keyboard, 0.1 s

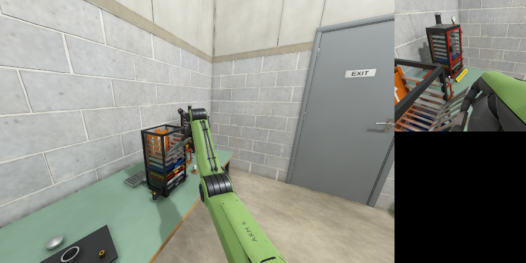R -62 232 694, -51 81 27, 45 -1 89, 14, tips 18 26 107, 18 66 108, 6 44 63, -10 37 59. Base. Head -32 15. Camera 1303, 0 26 97, 100 0 0

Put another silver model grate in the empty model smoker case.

> a2 w1 x14
